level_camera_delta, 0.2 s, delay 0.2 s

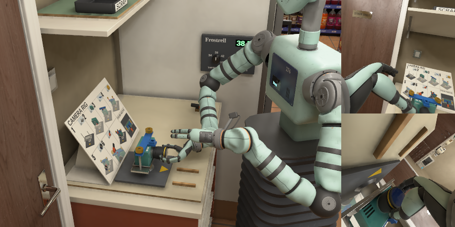R -35 847 1242, -98 1 19, -19 21 -96, 42, tips 5 13 104, 18 69 105, 3 66 105. L 48 658 1074, -43 45 79, 90 25 35, 81, tips 13 10 103, 18 -89 104, 3 -89 105. Base. Camera 952, 0 48 88, 100 1 0

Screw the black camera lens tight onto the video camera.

R500500500500500500483t503522495i500486498m501494499 L500500500
